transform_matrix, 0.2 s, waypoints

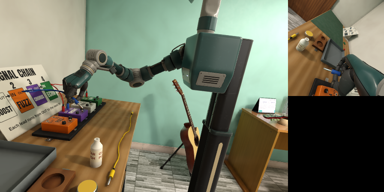R 566 113 176, 22 1 -98, 25 97 7, 2, tips 18 34 106, 18 58 108, 6 45 63, -10 43 56, -22 42 51. Base. Camera 290 716 399, -1 -97 -26, -99 -2 12
matrix: -0.944 0.249 0.217 0.566 0.258 0.966 0.012 0.113 -0.207 0.068 -0.976 0.176; gripper: 0.002; thumb: 0.018 0.034 0.106; index: 0.018 0.058 0.108; middle: 0.006 0.045 0.063; ring: -0.010 0.043 0.056; little: -0.022 0.042 0.051
base: 0.000 0.000 0.000

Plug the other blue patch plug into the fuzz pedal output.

matrix: -0.817 0.169 0.551 0.666 0.176 0.984 -0.041 0.075 -0.549 0.064 -0.833 0.186; gripper: 0.001; thumb: 0.020 0.048 0.099; index: 0.020 0.047 0.101
base: 0.000 0.001 0.000
